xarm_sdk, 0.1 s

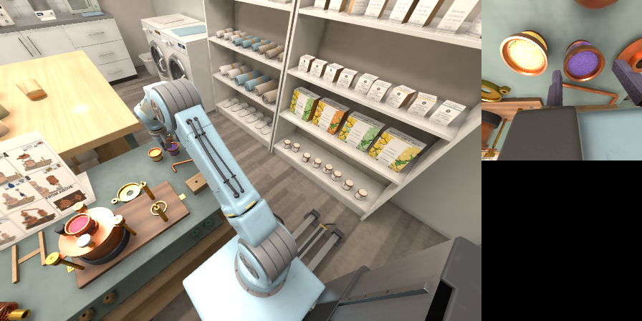R 677 13 59, 0 0 -100, 18 -98 0, 69. Base. Camera 0 134 643, 50 -43 -75, -65 -76 0
arm.set_servo_cartesian([676.7, 13.5, 59.2, 179.9, -0.1, 10.3])
arm.set_gripper_position(815)
base.move(0.0, 0.0, 0.0)

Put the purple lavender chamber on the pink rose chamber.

arm.set_servo_cartesian([676.6, 13.5, 45.2, 179.9, -0.2, 10.2])
